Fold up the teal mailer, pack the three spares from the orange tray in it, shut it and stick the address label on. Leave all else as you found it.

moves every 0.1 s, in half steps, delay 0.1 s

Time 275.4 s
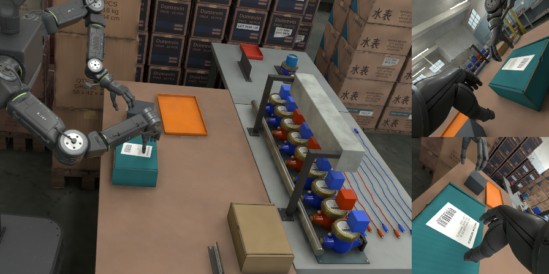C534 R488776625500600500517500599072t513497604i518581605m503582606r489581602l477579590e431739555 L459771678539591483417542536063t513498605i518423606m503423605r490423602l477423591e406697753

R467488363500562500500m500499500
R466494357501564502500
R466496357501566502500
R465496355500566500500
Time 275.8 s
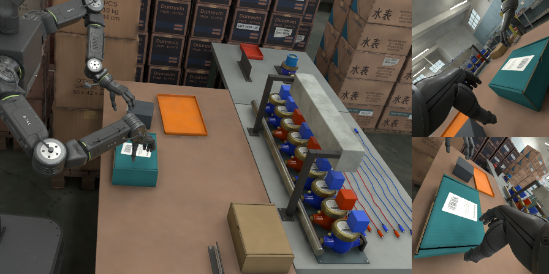C534 R483773604501600500548499588071t513498604i518581605m503581606r489581602l477581590e420737536 L459771677539591483417542536070t513502605i518420605m503419605r490419602l477419589e406697753

R466498357500566500500
R467498363498564501500
R476498400498546501500
R483498442
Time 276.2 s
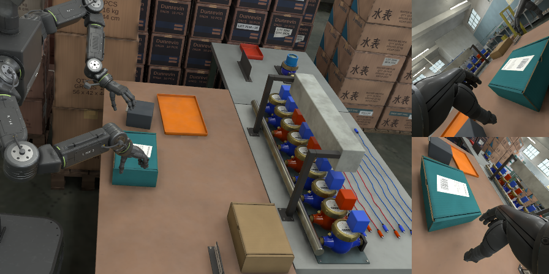C534 R478773582500600500576500565071t513498604i518581605m503581606r489581602l477581590e404731521 L458771677539591483417542536070t513502605i518420605m503419605r490419602l477419589e406697753

R493498476500512500500
R497498495500504500500
hold
hold
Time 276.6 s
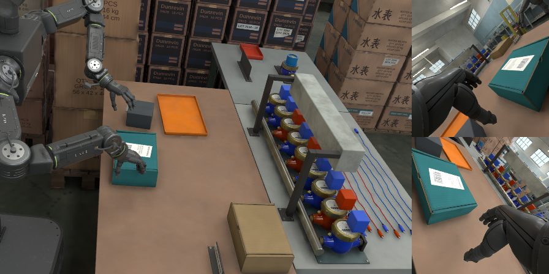C534 R477773577500600500581500559071t513498604i518581605m503581606r489581602l477581590e399729518 L459771677539591483417542536070t513502605i518420605m503419605r490419602l477419589e406697753

hold
hold
hold
L496498500
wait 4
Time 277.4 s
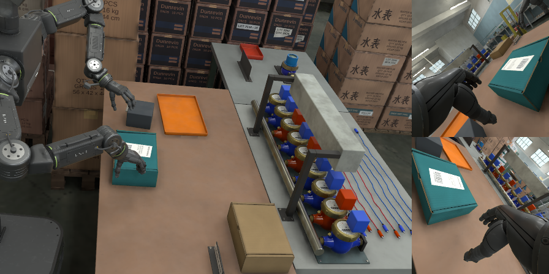C534 R477773577500600500580500559071t513498604i518581605m503581606r489581602l477581590e399729518 L458771677539591483417542536070t513502605i518420605m503419605r490419602l477419589e406697753

hold
hold
hold
hold
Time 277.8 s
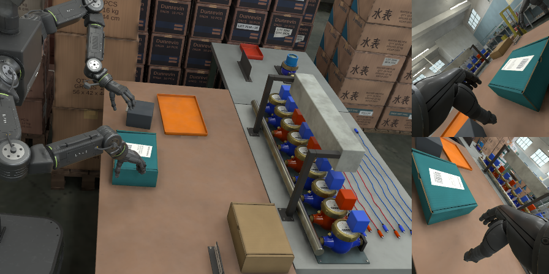C534 R477773577500600500580500559071t513498604i518581605m503581606r489581602l477581590e399729518 L458771677539591483417542536070t513502605i518420605m503419605r490419602l477419589e406697753

hold
hold
hold
hold
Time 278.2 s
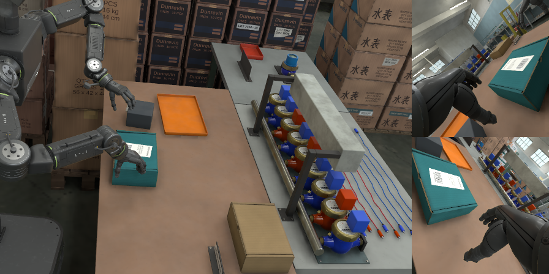C534 R477773577500600500580500559071t513498604i518581605m503581606r489581602l477581590e399729518 L458771677539591483417542536070t513502605i518420605m503419605r490419602l477419589e406697753

done
